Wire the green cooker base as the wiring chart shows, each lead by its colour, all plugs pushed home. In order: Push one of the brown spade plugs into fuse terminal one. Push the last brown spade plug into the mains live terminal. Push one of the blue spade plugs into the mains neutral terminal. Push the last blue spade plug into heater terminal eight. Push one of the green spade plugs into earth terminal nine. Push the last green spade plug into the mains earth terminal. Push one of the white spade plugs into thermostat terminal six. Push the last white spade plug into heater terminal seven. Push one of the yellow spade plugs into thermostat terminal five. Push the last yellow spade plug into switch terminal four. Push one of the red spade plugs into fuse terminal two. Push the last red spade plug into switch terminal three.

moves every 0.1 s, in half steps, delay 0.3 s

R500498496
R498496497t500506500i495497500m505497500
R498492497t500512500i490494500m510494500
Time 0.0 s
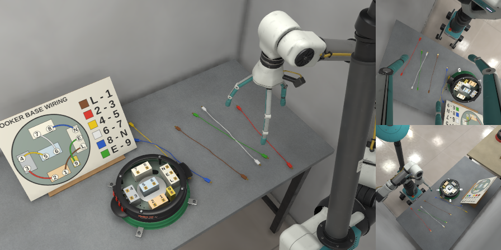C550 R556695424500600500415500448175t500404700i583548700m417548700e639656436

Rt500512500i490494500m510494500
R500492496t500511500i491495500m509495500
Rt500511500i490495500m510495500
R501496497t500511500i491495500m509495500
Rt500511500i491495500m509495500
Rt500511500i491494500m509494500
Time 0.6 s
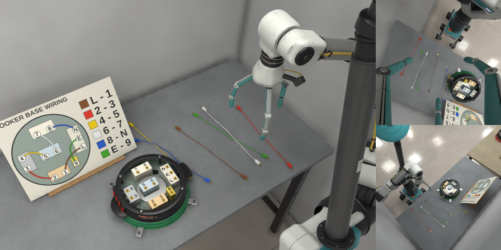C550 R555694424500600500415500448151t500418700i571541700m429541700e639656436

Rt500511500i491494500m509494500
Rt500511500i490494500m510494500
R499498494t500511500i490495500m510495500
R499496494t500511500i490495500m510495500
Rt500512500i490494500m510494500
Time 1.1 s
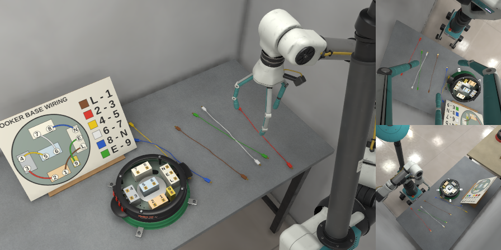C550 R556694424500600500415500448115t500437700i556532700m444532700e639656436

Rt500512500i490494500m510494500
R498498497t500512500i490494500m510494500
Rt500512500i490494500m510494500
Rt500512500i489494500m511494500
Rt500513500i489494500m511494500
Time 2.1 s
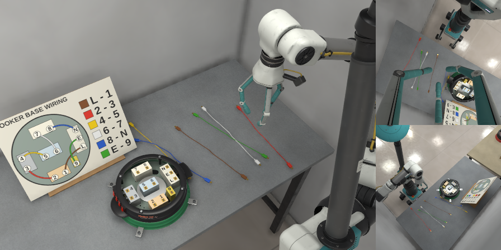C550 R555693423500600500415500448040t500477700i524514700m476514700e639656436

R502452492t500502499e481496524
R502440492t500508498i492496497m508496497e483484514
R501430493t500501500i497499500m503499500e485470502
R500434496t500499501e493460492
R498436497i502501501e499452487
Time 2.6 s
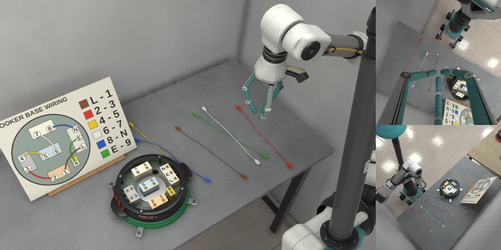C550 R556689423499600501415500448012t500489700i511506700m489506700e636656439

R498442497e506450485
R498442497t500499500e507448484
R499444498e507448484
R499446498e507450487
R499446498e507450487
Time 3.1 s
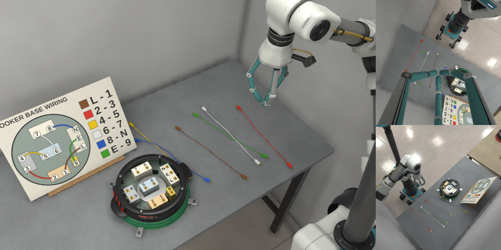C550 R556675422499600501415500448006t500490700i508505699m492505700e635647437

R499444498e505450488
R497444499e505448488
R497444499e505448488
R496446497e503448489
R496448497e504450491
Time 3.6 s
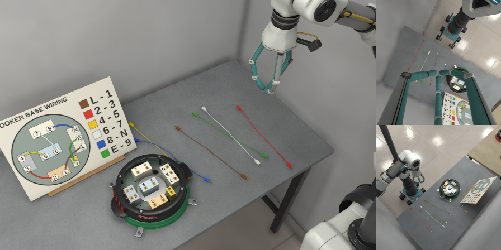C550 R556664422500600501415500448007t500490700i508505699m492505700e635635433

R496446497500500500500e502450492
R497444499e502450492
R499448498e503452494
R499450498500500500500e504454495
R497452499e505454497
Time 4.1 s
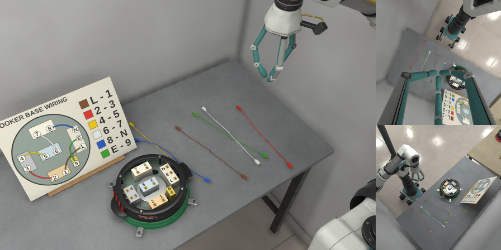C550 R556653423500600501415500448007t500490700i508505699m492505700e636624430

R497458499e506454499
R497470499e505464502
hold
hold
hold
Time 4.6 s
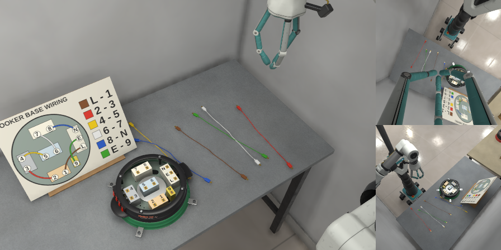C550 R556643423500600500415500448007t500490700i508505699m492505700e636613429

hold
R500496496500500500500
hold
hold
B500502500
B500510500
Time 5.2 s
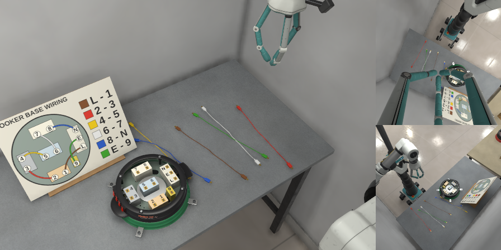C550 R556641423500600500415500448007t500490700i508505699m492505700e636611429

B501522500
B501535500
B501545500
B502554500
B502560500
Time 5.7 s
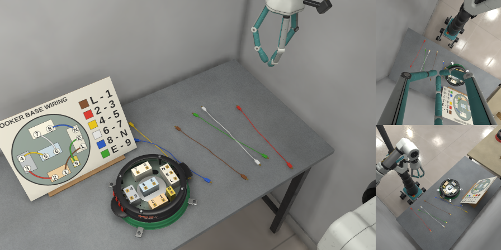C550 R552641422499600500415499448007t500490700i508505699m492505700e632611427

B502564500
B502565500
B502565500
B502562500
B502556500
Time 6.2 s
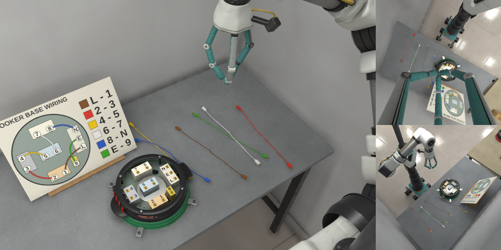C550 R523641404500600500415500448007t500490700i508505699m492505700e605610411

B501549500
B501540501
B501529501
B501516500
hold
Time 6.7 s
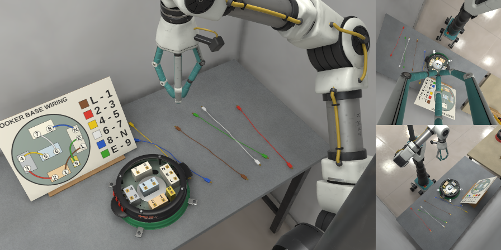C550 R496641390500600500415500448007t500490700i508505699m492505700e580611397

hold
hold
hold
hold
hold
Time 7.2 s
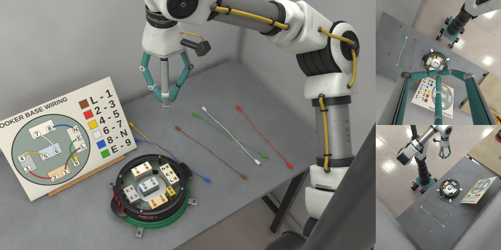C550 R492641387500600500415500448007t500490700i508505699m492505700e574611393

hold
hold
hold
hold
hold
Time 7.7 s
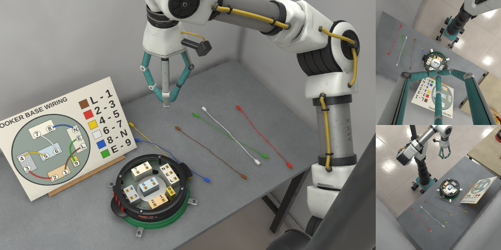C550 R492641387500600500415500448007t500490700i508505699m492505700e573611393

R498498497
R495500498501498502500
R490502503501496506500
R486504508501494511500e513506507
R482506512503490514500e518508508
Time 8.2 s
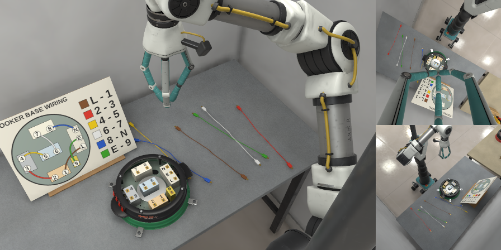C550 R492641387500600500415500448007t500490700i508505699m492505700e573611393

R476506518505488518500e521508509
R469506522506484522500e524512514
R464508529507480526500e528516517
R459508537509476529500e533518518
R454504542514474533500e539522520
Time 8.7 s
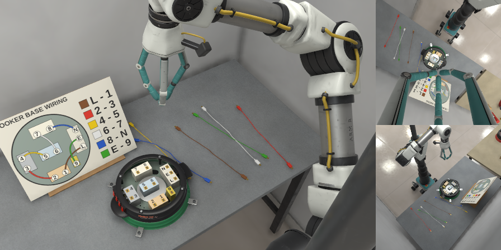C550 R488642390491600502418494443007t500490700i508505699m492505700e575612394

R452500545519470538500e543524519
R449496549522466540500e548528521
R450492553528462542500e553530521
R447486557533458543500e557532521
R450480558542456546500e559534520
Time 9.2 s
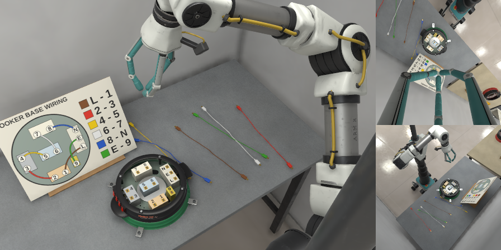C550 R477644399469595506433483428007t500490700i509505699m492505700e581615397

R452472557549452546500e564538519
R458464551557450548500e567542517
R463456544563448547500e571544516
R471450534570448548500e574548514
R479444523577446548500e576552513
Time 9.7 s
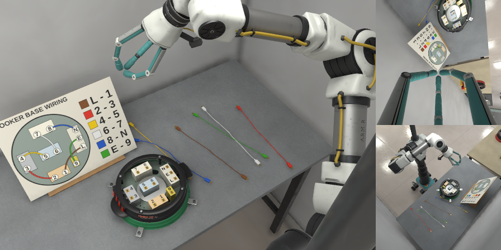C550 R465639413438577515464489407007t500490700i509505699m492505700e591621400

R488440507585446549500e578554509
R500436488592448549500e581558505
R512436468597448551500e582560502
R526436449602450551500e581562498
R537432436605454553500e578562495
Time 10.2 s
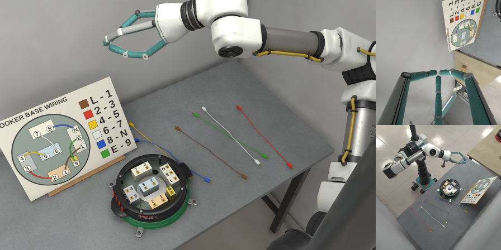C550 R458626419411542517498535406007t500490700i509505699m492505700e605630403

R547426432608460559500e571562495
R551418439608466561500
R552424453601474558500
R547438465594478553500e520550507
R541462470589482544500e512546509
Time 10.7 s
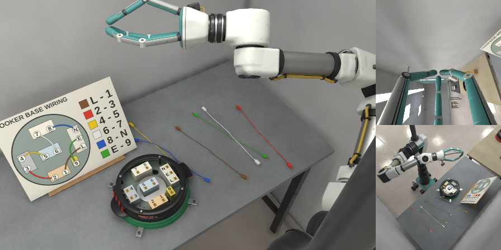C550 R464609409400498501498590456007t500490700i509505699m492505700e621641402

R536494466587482536500e508542509
R534528463586480527500e501540511
R530562460586478518500e501540511
R525598463585478508500e499538510
R520628470581478498500e500538509
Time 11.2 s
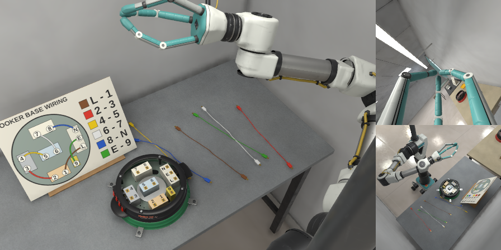C550 R474598400407473476469593518007t500490700i509505699m492505700e625650404

R519656480579478490500e498536508
R521678493574476481500e498534508
R526696506572476473500e499532507
R533708518568476466500e495530507
R543718528565478461500e498532505
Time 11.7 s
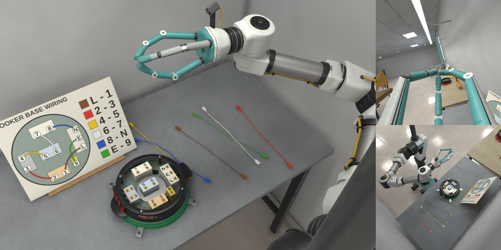C550 R480623392413493451460568561007t500490700i509505699m492505700e625658406

R555720540560478455500e498530505
R567718550553480452500e499526503
R580712556549480448500e497526504
R590700562543482446500e497526504
R600688563539484444500e497524504
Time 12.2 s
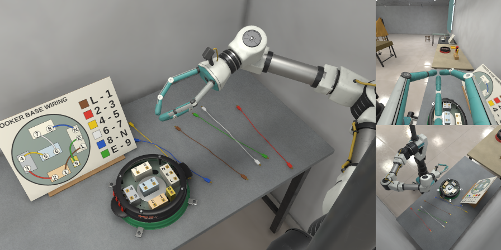C550 R489670397425537445462544581007t500490700i509505699m492505700e624665407

R607672564532486443500e496520505
R610654562529486445500e498518501
R613636558524488445500e498520501
R611618555522490449500e498520501
R610604549518492451500e500518500
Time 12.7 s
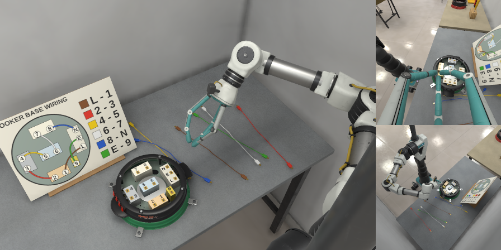C550 R511713411453575453466534588007t500490700i509505699m492505700e625670407

R603586545516494454500e500516500
R595570539513494458500e498514501
R587558532511496462500
R576546526507496468500
R563536522506498474500
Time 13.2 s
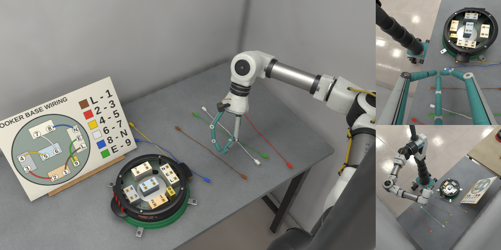C550 R536738423485591462472533590007t500490700i509505699m492505700e625674407

R550526516504498479500
R537518509505498484500
R524510505503498489500
hold
R504498500501500497500
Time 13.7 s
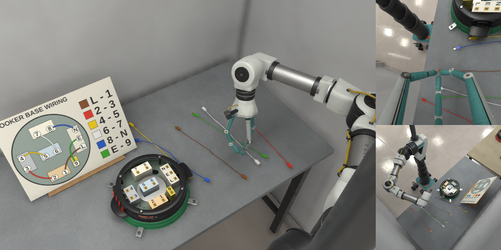C550 R551747429504594466477534591007t500490700i509505699m492505700e625675408

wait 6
R498498497
hold
hold
R498510497497494499500
R495528496495486498500
R491558496490474494500
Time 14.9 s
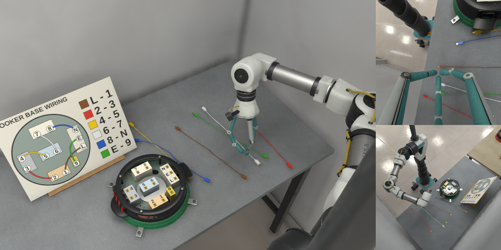C550 R554748430508594467478534591007t500490700i509505699m492505700e624675408

R487582498486462492500
R483598498483456491500
R482602496482454492500
R486586496484462493500
R490564494490470494500
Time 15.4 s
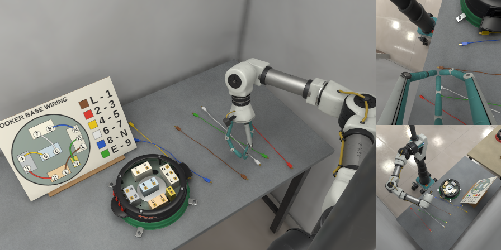C550 R553756430514592463468540586007t500490700i509505699m492505700e619678410

R495534496
R498514497499492498500
hold
hold
hold
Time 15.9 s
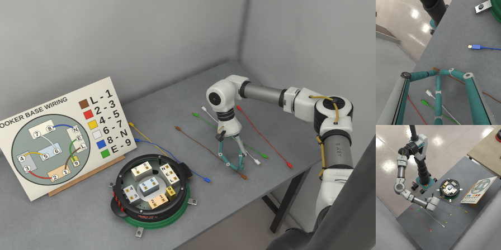C550 R552772429529587459450550571007t500490700i509505699m492505700e605686414

R503510494
R507524492
R509530491
R507528492
R503522494
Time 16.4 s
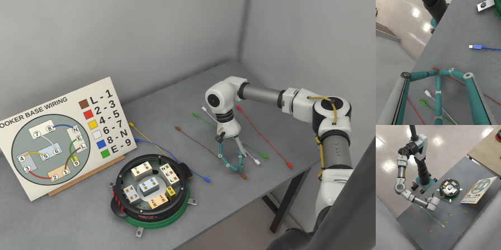C550 R552774429530587459450550570007t500490700i509505699m492505700e605686414

R502518495
hold
hold
Rm499502500
Ri501502501
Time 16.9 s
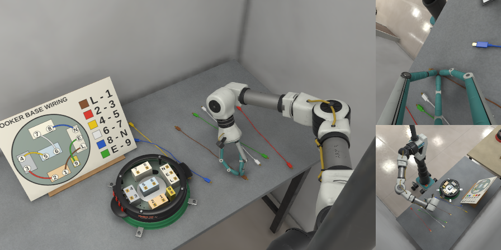C550 R553779428530587459450550570006t500490700i508504699m492504699e605689414

hold
Rm499503501
hold
Ri502503501
R505500493m499504502
R511500487i502504502
R519500476500504500500
R526500465500510500500
R534502454500512500500i502502501m497503501
R539502444i503502501
